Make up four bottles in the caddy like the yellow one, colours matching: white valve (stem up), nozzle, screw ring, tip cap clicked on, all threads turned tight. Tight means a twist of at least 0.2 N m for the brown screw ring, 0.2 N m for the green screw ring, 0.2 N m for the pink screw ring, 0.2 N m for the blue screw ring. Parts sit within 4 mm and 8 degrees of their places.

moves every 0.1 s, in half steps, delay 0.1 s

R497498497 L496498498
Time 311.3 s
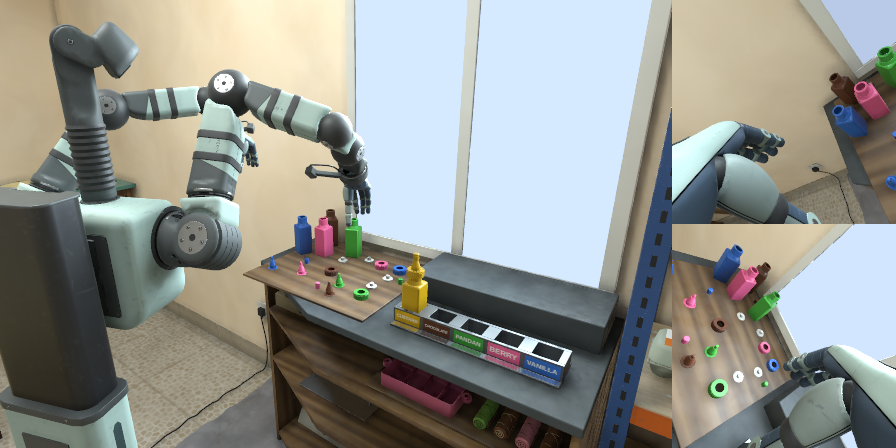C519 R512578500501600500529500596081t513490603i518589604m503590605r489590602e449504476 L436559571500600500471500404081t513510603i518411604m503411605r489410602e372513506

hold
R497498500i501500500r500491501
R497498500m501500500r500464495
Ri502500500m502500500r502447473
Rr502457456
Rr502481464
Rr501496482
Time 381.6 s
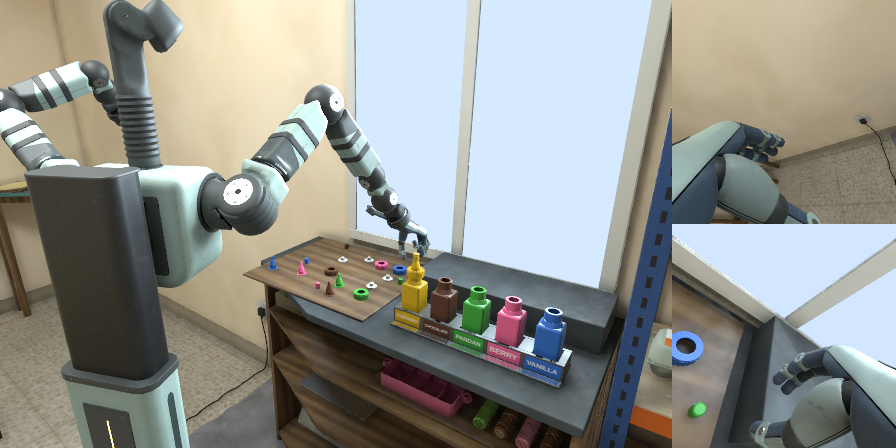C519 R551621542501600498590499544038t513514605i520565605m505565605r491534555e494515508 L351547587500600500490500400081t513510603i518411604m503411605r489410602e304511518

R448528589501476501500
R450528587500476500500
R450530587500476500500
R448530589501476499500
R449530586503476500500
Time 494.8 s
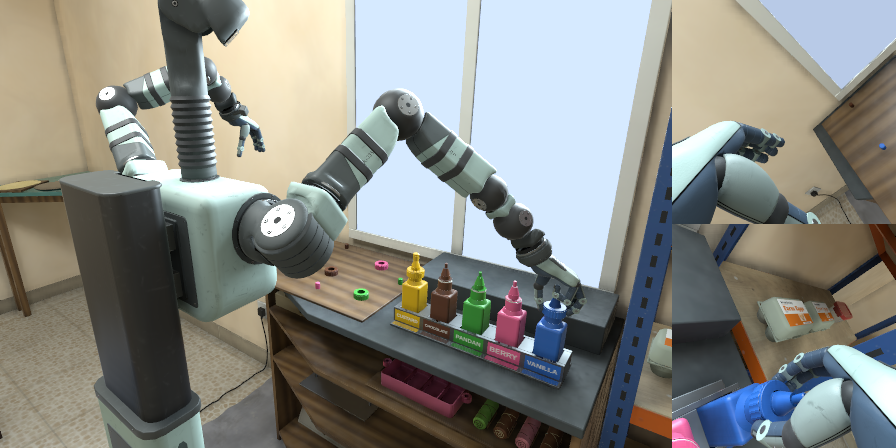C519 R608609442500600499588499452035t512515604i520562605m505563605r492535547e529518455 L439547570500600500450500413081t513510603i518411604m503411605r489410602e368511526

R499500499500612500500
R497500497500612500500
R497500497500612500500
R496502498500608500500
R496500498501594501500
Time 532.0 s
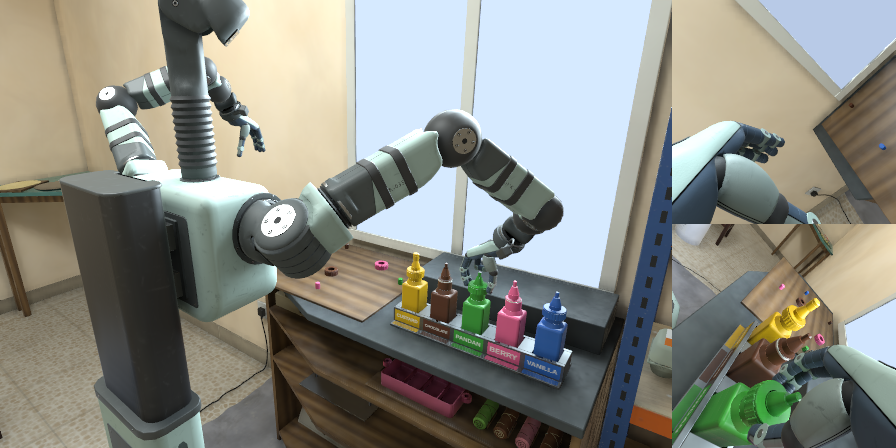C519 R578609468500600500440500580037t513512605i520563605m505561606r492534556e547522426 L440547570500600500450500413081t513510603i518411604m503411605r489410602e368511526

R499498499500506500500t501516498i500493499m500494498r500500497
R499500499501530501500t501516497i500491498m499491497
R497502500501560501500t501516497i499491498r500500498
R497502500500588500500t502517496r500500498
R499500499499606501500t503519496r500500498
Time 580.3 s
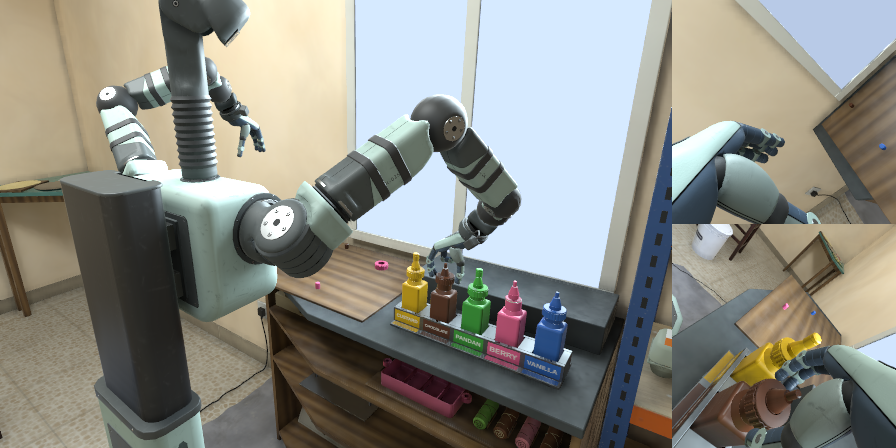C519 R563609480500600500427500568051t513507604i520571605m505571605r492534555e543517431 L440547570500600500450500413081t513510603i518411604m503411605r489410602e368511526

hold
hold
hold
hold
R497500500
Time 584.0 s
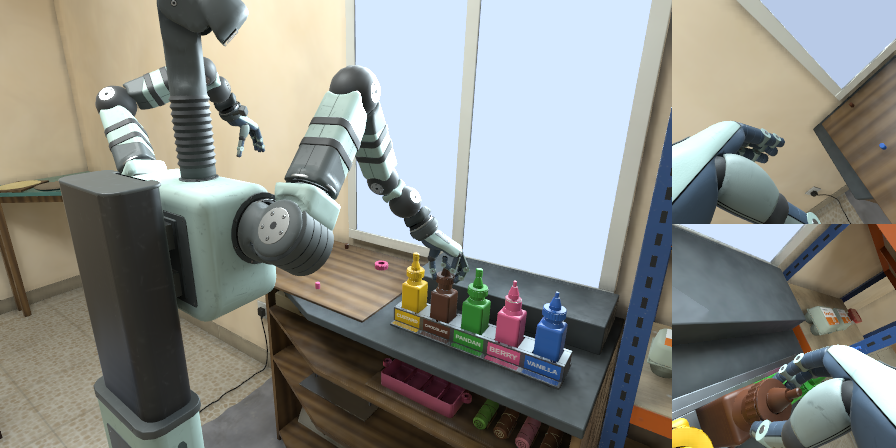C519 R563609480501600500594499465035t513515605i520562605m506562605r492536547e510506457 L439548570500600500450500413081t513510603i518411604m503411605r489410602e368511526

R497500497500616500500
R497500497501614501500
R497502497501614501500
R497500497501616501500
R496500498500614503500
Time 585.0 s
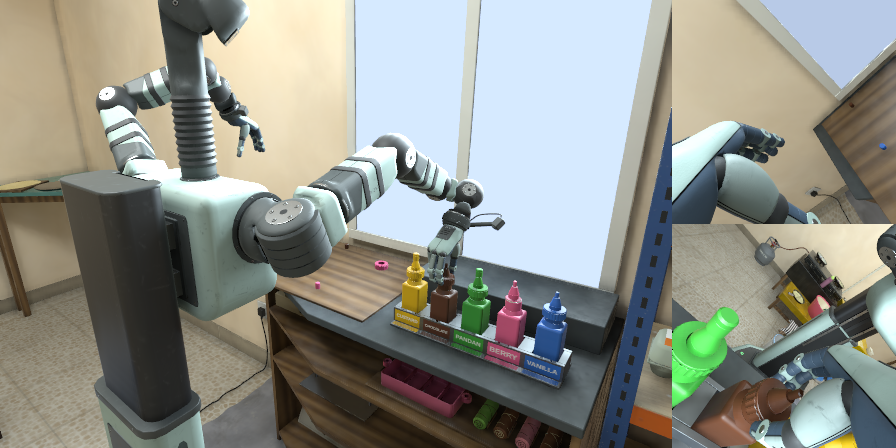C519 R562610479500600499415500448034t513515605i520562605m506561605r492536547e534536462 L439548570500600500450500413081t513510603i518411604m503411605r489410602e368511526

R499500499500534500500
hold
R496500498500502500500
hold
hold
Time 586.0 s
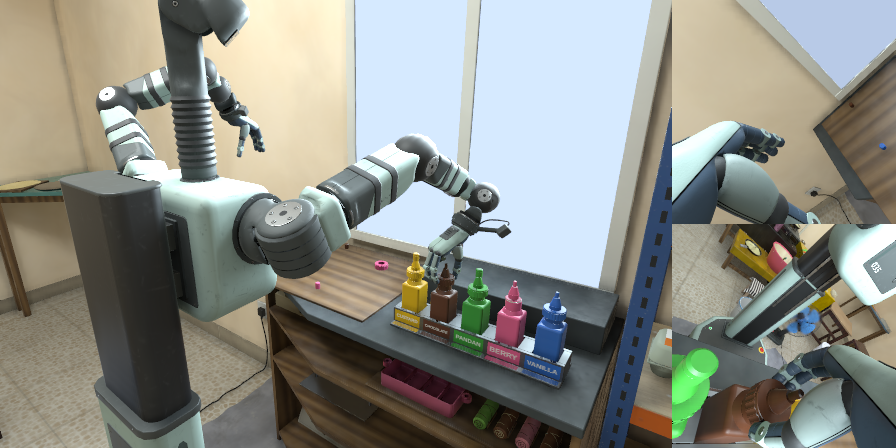C519 R562610479500600498405500470038t513512605i520563606m505563606r492536547e538535457 L439547570500600500450500413081t513510603i518411604m503411605r489410602e368511526

R497498497501444499500t501500500i500501500m500501500
R497498497501414499500t500497500i500504500m500504500
R500498497500394500500t500493500i500507500m500508500r500499503
R500498497500386500500r500499504
R502498496500386500500t500498500i500503500m500504500r500499504
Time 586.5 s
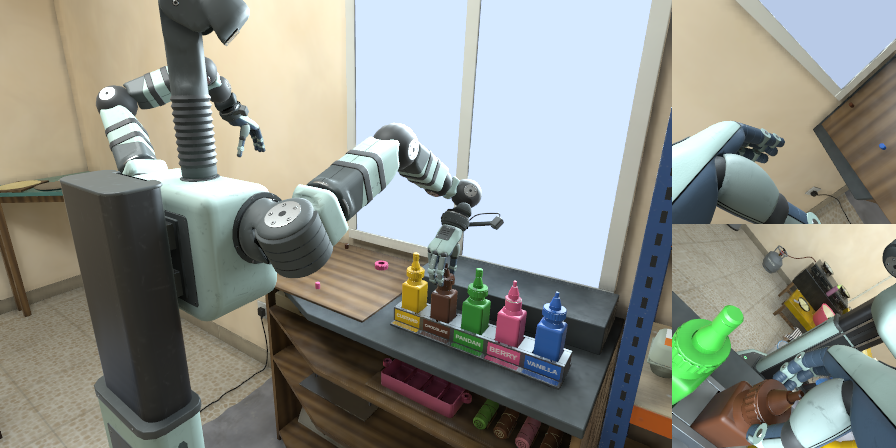C519 R563610479500600499447499415048t513508605i520569606m506569606r492535549e523528467 L439547570500600500450500413081t513510603i518411604m503411605r489410602e368511526

R502498496501386499500r500499505
R502498496501386499500r500499504
R502498496500386500500
R502500496500386500500r500500502e461448479
R503500497500384500500r500500501e480448464
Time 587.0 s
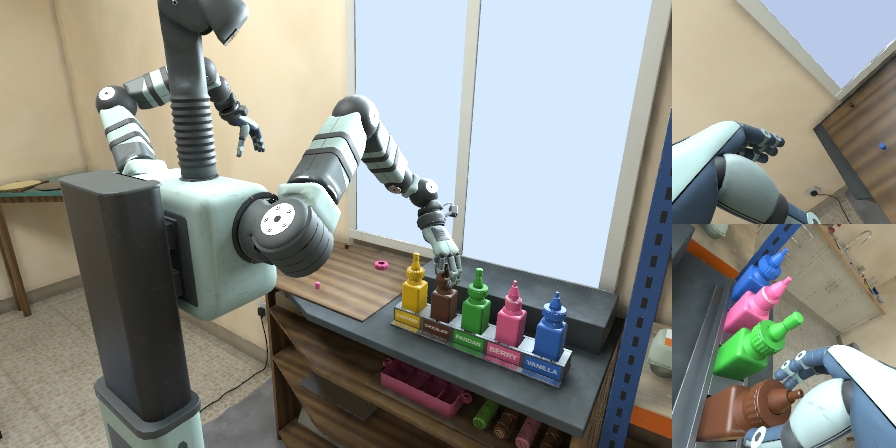C519 R563609479500600499550499413051t513507605i520571606m506571606r492534555e507513466 L439547570500600500450500413081t513510603i518411604m503411605r489410602e368511526

R504498499500384500500
R503500500503386500500
R501500499503386500500
R500498500501388499500
R501498501501394499500
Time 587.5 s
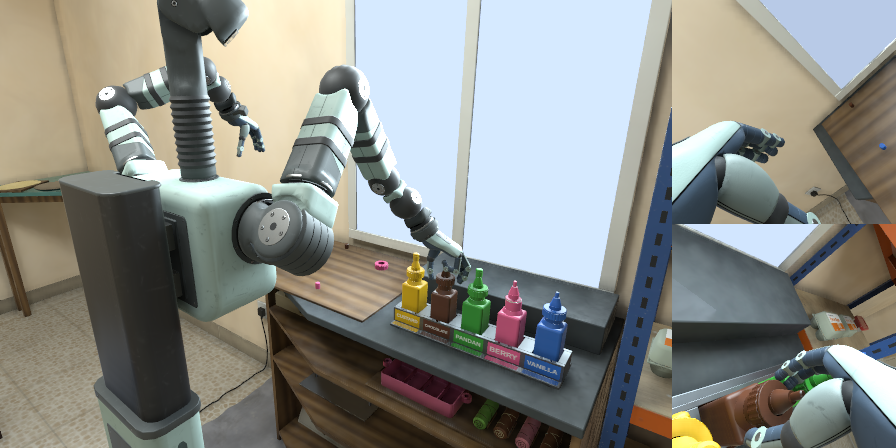C519 R563609480500600499600500492051t513507605i520571606m506571606r492534555e506503456 L439547570500600500450500413081t513510603i518411604m503411605r489410602e368511526

R503498500500398500500
R503500497500402500500
R501500499501402501500
R500500500501398501500
R500500500501392499500
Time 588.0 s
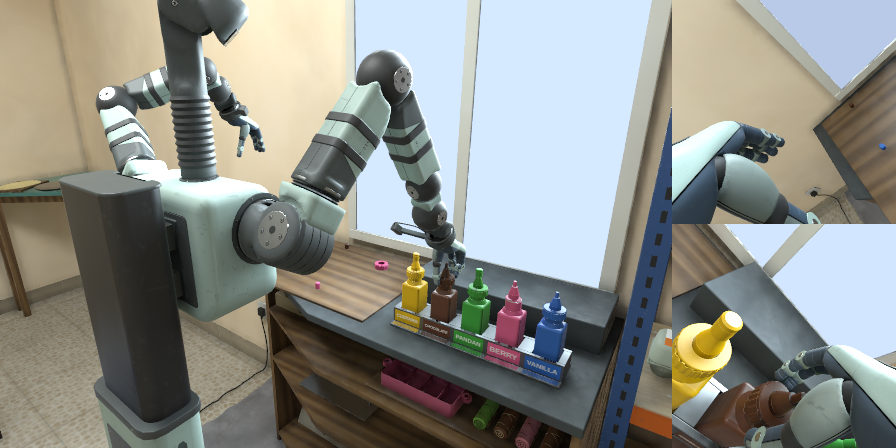C519 R563609480500600499566501575051t513507605i520571606m506571606r492534555e523500435 L439547570500600500450500413081t513510603i518411604m503411605r489410602e368511526

R497500500501388499500
R497498500501384499500
R497498500500382500500
R496500498500390500500
R494500497500408500500
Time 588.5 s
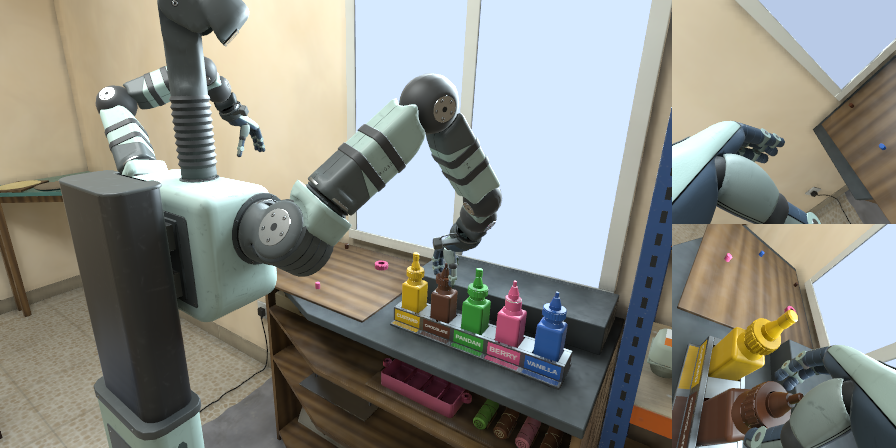C519 R563610481500600499460501591051t513507605i520571606m506571606r492534555e540513428 L440547570500600500450500413081t513510603i518411604m503411605r489410602e368511526

R496498496500432500500
R497498497500464500500
hold
hold
hold
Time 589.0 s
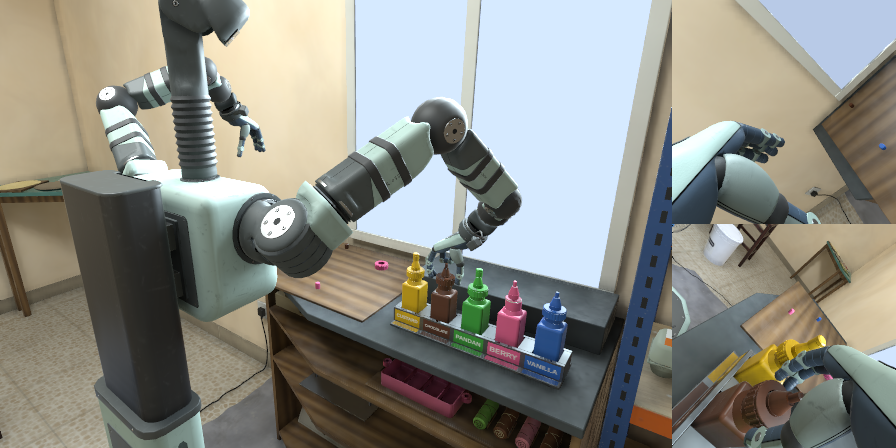C519 R563610481500600500426500567051t513507605i520571606m506571606r492534555e543518431 L439547570500600500450500413081t513510603i518411604m503411605r489410602e368511526

Rt499501500i499498500m500497500
Rt499504500i499495500m500495500
Rm500495500
Rt500504500i500495500m500494500
Rt500504500i500495500m500494500
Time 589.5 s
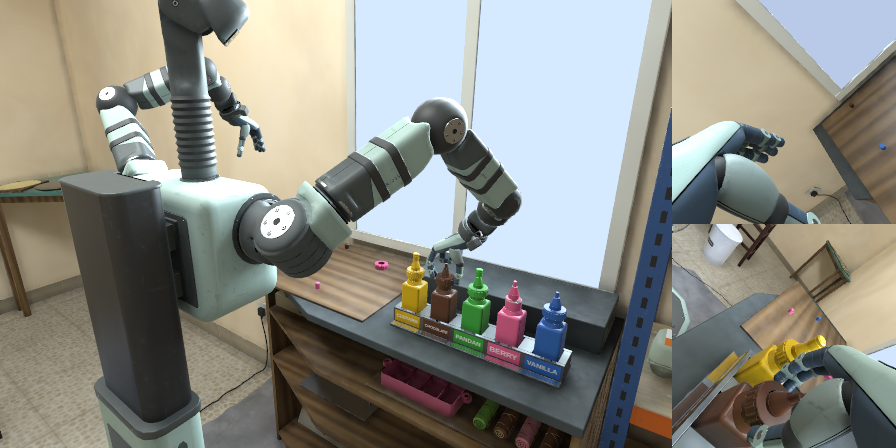C519 R563610481500600500426500568042t512511605i520566606m505565606r492534555e543518431 L440547570500600500450500413081t513510603i518411604m503411605r489410602e368511526

Rt500504500i500494500m500494500
Rt500499500i500494500m500494500
Rt501505499i500497499m500497499
Rt501515498i500495499m500495498r500500498
Rt502524495i499493498m499493497
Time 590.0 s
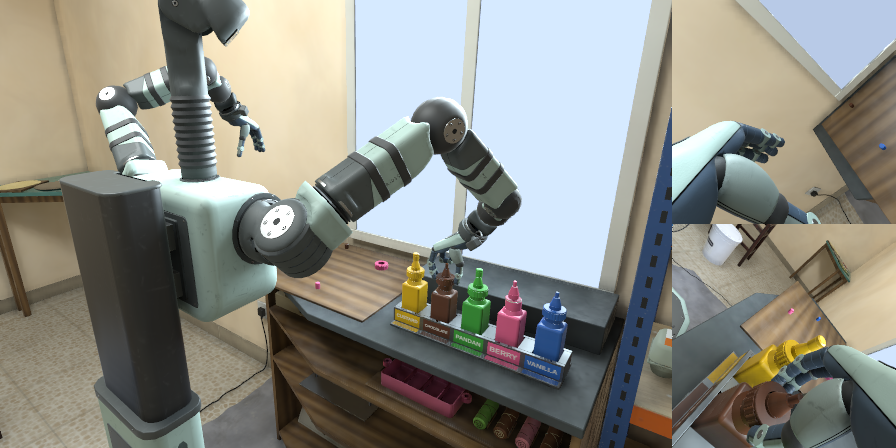C519 R563610481500600500426500568037t513511605i520561605m506560606r492534555e543518431 L439547570500600500450500413081t513510603i518411604m503411605r489410602e368511526

R499498499500508500500t502523495i499491498m499491497r500500497
R499500499501534501500t502523494i499488497m500488496
R499500499501564501500t501522495i499487497m500488496r500500498
R500500497500590500500r500500498
R500500497500608500500r500500498
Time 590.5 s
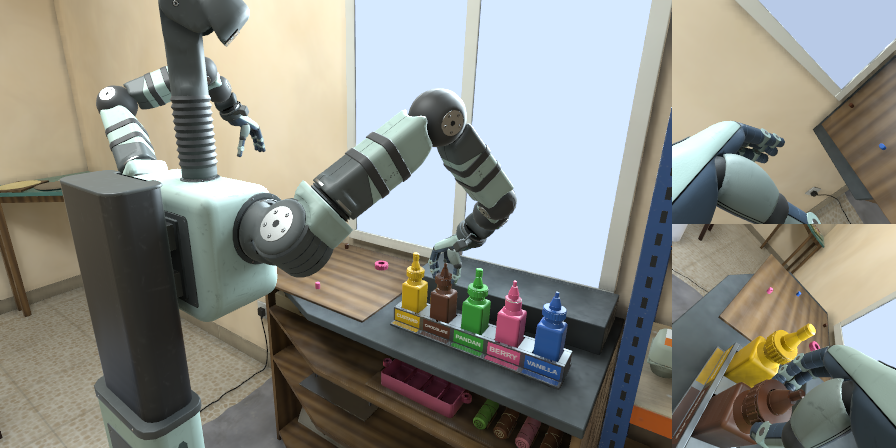C519 R563610481500600500462500592034t511514604i520561605m505560605r492534551e540512427 L440547570500600500450500413081t513510603i518411604m503411605r489410602e368511526

R500500497499614501500
R500502497497614500500t504523495r500500498
R501502499499610499500
R500500497499606499500
R499500499499600499500t504523495r500501498
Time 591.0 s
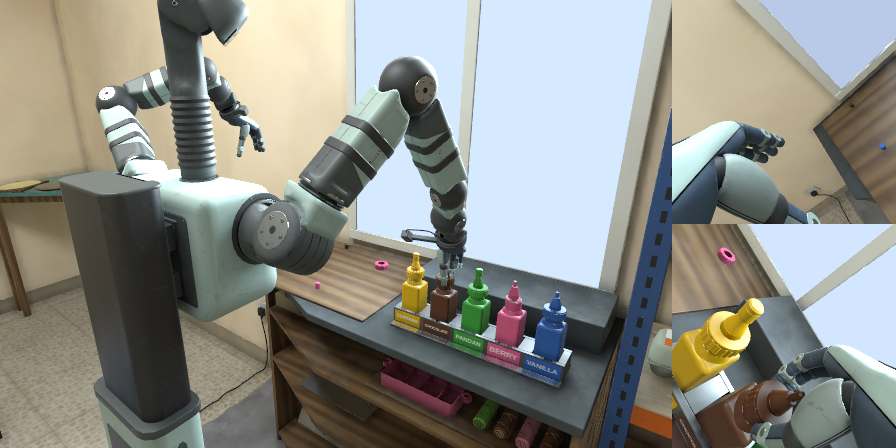C519 R564610480500600499551501586034t511514604i520561605m505560605r492534549e530502429 L439547570500600500450500413081t513510603i518411604m503411605r489410602e368511526

R497502500499596499500e452496566
R497500500500598500500e465508560
R499500499500602500500
R499500499499606501500r500501500
R497500500499612501500
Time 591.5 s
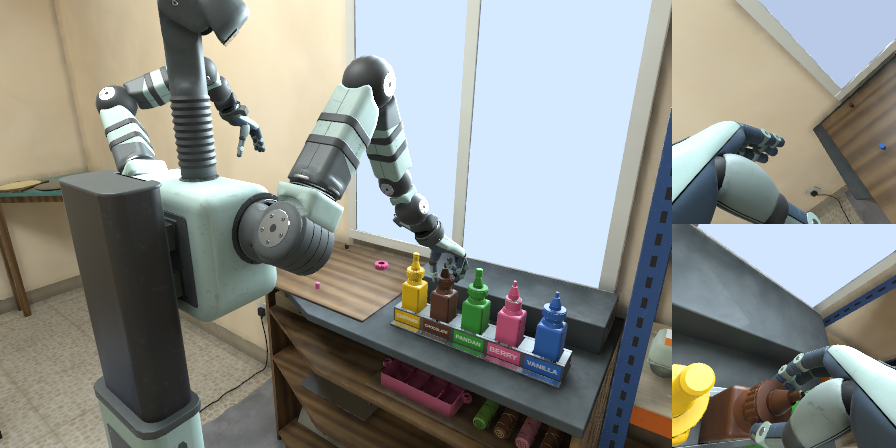C519 R563610479500600500600500502034t512514604i520561605m505560605r492535547e513502451 L439547570500600500450500413081t513510603i518411604m503411605r489410602e368511526

R499500499499616499500
R497500497499618499500
R497500497500616500500
R497502497500616500500
R497502497500616500500
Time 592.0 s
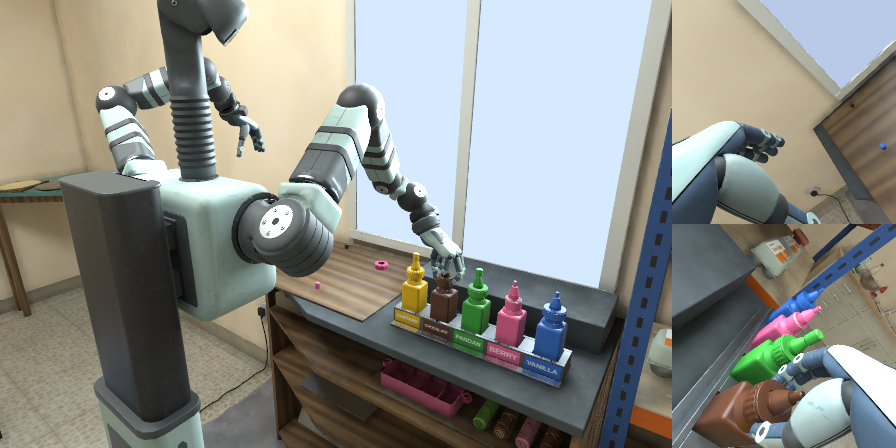C519 R563610479501600499558499419034t512514604i520561605m505560605r492536547e513512462 L439547570500600500450500413081t513510603i518411604m503411605r489410602e368511526

R496500498501614501500
R496500498500614503500
R497500497500614503500
R497500500500614500500e543562499
R497500500500614500500
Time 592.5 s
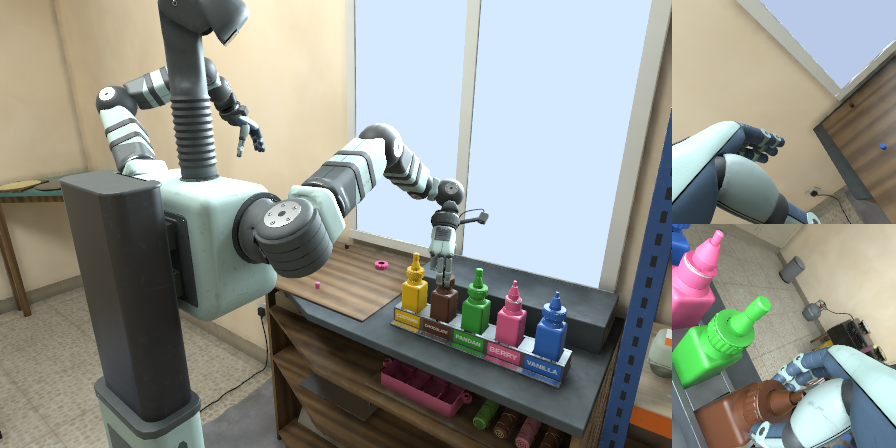C519 R563610479501600499446499416034t512514604i520561605m505560605r492536547e525534468 L439548570500600500450500413081t513510603i518411604m503411605r489410602e368511526

R499500499501606501500t504523494e561526460
R500500497501588501500e562506446
R499500496500560500500e546502455
R497498497500528500500
hold
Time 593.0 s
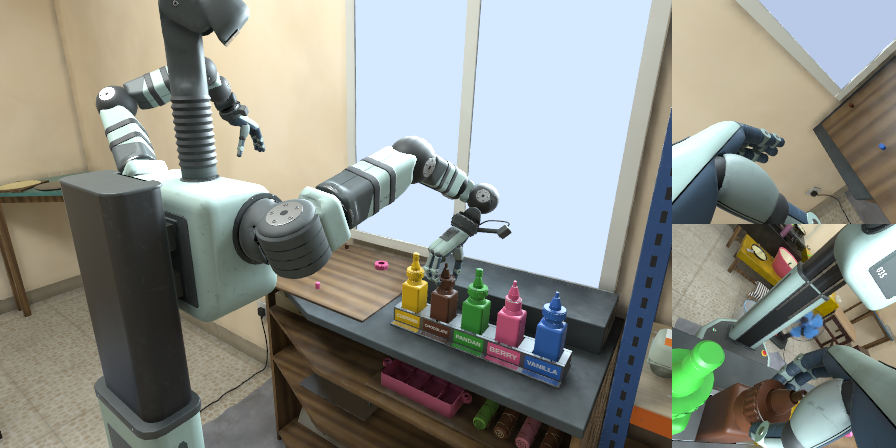C519 R562611479500600499405500468034t513514604i520561605m505560605r492536547e537536459 L440547570500600500450500413081t513510603i518411604m503411605r489410602e368511526

hold
R497500497500500500500
hold
hold
hold
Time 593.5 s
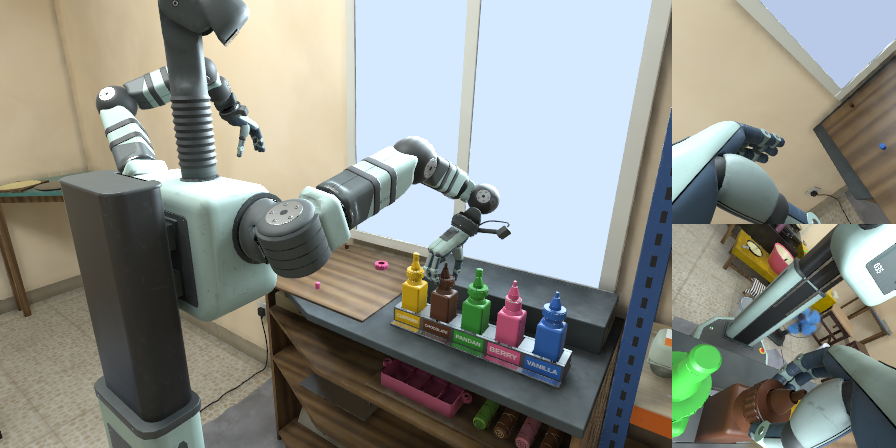C519 R562611479500600499405499469034t513513604i520561605m505560605r492536547e537537458 L439547570500600500450500413081t513510603i518411604m503411605r489410602e368511526

hold
R499498499500502500500t502518497i498491498m500492498e503500497
Rt500506499i499497499m500497499e505496493
R499498496500504500500t500499500i501500500m500501500
R499498496500498500500i501501500
R497498497500474500500m500501500
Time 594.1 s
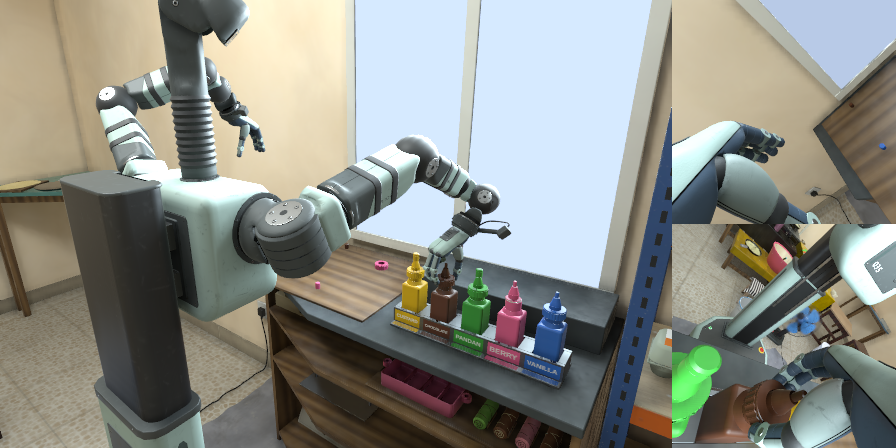C519 R562611479500600498404499470038t513511604i520562605m505561605r492536547e538536457 L439547570500600500450500413081t513510603i518411604m503411605r489410602e368511526

R497498497501444499500t501500500i500501500m500501500
R497498497501414499500t500498500i500503500m500503500
R500498497500394500500t500494500i499507500m500509500r500499502
R500498497500386500500t499494500m500509500r500499504
R502498496501386499500t499498500m500506500r500498505
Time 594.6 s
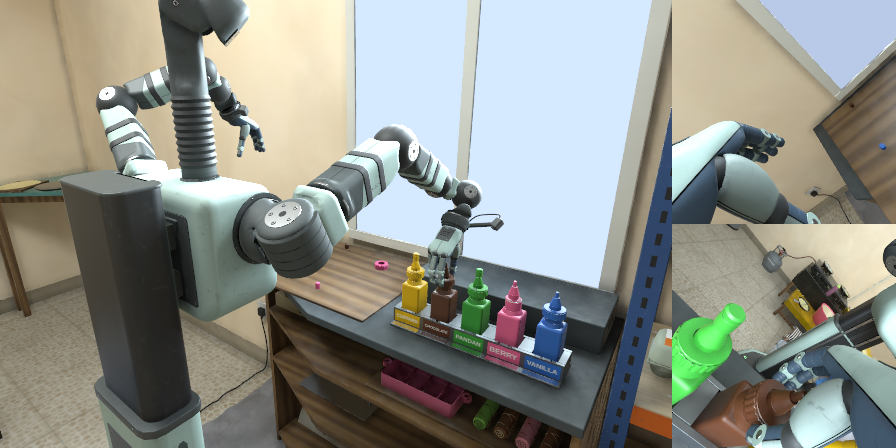C519 R563611479500600499447499415047t513508604i520568605m505568606r492535548e524528467 L439547570500600500450500413081t513510603i518411604m503411605r489410602e368511526

R500498494501386499500t499501500i500502500m500502500r500499505
R502498496500386500500r500499504
R503498497500386500500r500500503
R503500497501386501500t500501500e457446480
R503500497503386500500e479448465
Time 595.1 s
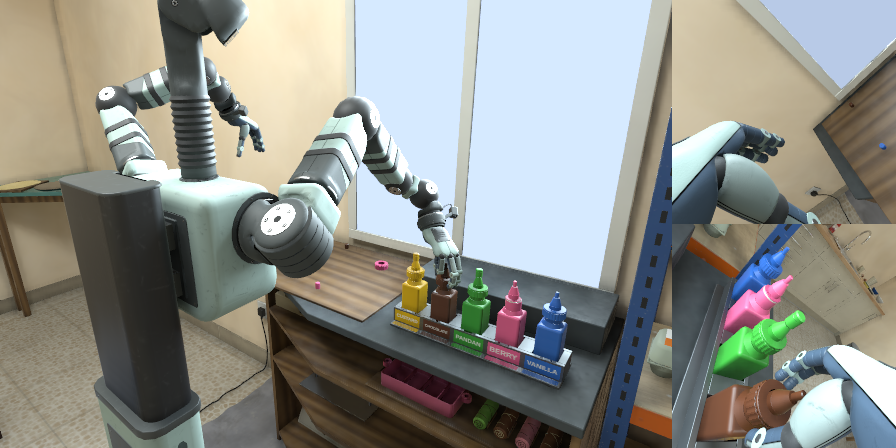C519 R563610479500600499549499413051t513507604i520571605m505571606r492534555e508514466 L439547570500600500450500413081t513510603i518411604m503411605r489410602e368511526

R503500497501384499500
R501498499501384499500
R503498500501386499500
R501500501501390501500
R500500500501392501500
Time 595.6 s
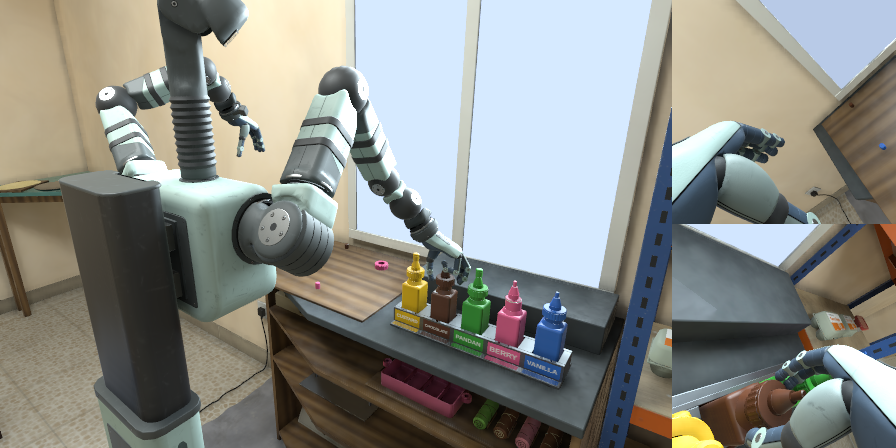C519 R563610480500600499600500502050t513508604i520571605m505571606r492534555e508502454 L439547570500600500450500413081t513510603i518411604m503411605r489410602e368511526

R501498499501398499500
R503498497501402499500
R501500499501402499500
R500500500501398501500
R500500500501394501500
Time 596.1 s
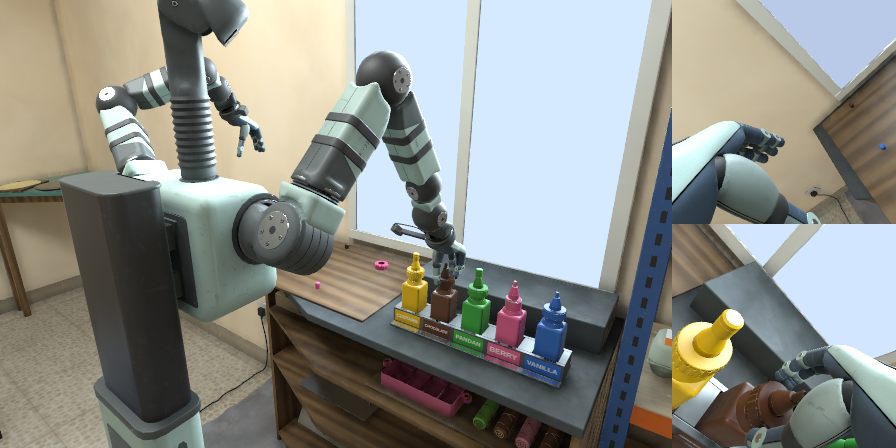C519 R563610480500600499559501581050t513508604i520571605m505571606r492534555e527501431 L439547570500600500450500413081t513510603i518411604m503411605r489410602e368511526

R499500501501388499500
R497500500501384499500
R496498498501382499500
R496498498500388500500
R496498498500406500500
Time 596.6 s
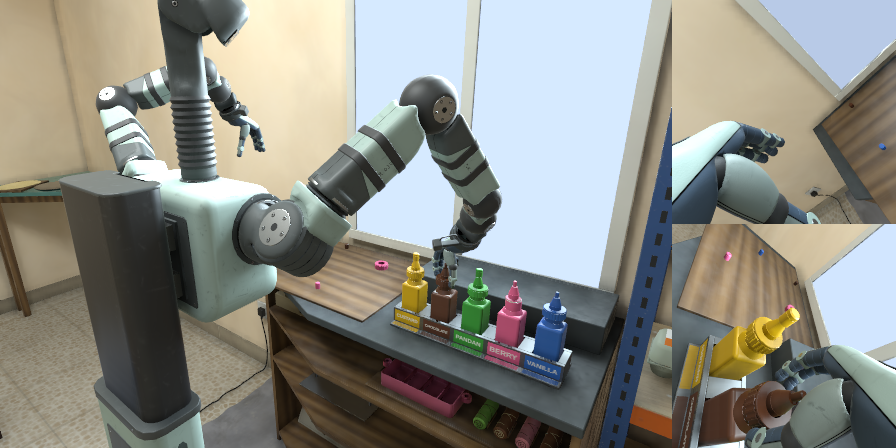C519 R563610480500600500460500592050t513508604i520571605m505571606r492534555e540513429 L440547570500600500450500413081t513510603i518411604m503411605r489410602e368511526

R496500496501432501500
R496500496501464501500
R497498497
hold
hold
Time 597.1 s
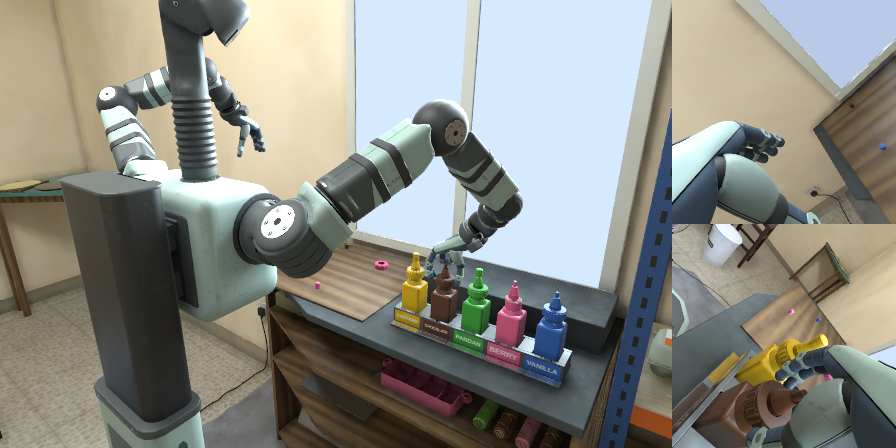C519 R563610481499600501426499567050t513508604i520571605m505571606r492534555e543519431 L440547570500600500450500413081t513510603i518411604m503411605r489410602e368511526

Rt500503500i500497500m500497500
Rt500505500i500495500m500495500
Rt500505500i500495500m500495500
Rt500505500i500495500m500494500
Rt500504500i500495500m500494500
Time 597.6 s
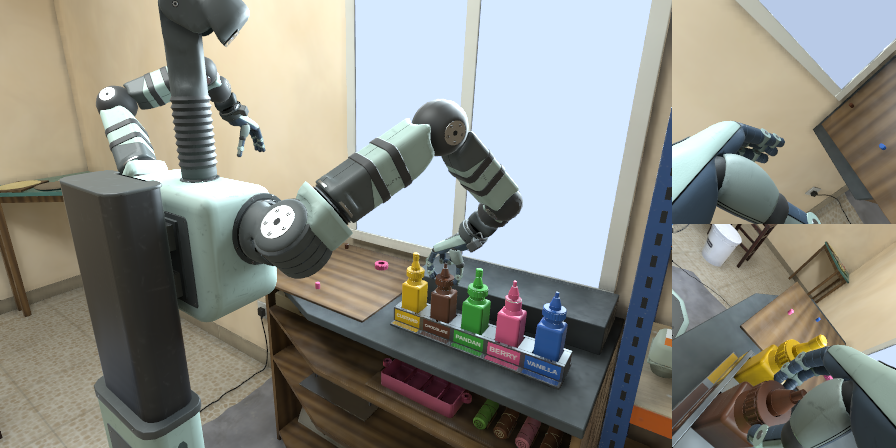C519 R563610481499600500426499568041t513512604i520566605m505566606r492534555e543519431 L440547570500600500450500413081t513510603i518411604m503411605r489410602e368511526

Rt499500500i500495500m500494500
Rt500499500i500501500m500497500
Rt501511498i499496499m500496498r500500499
Rt502526494i499490497m500491496r500500498
Rt503532491i499485497m499487495r500500497
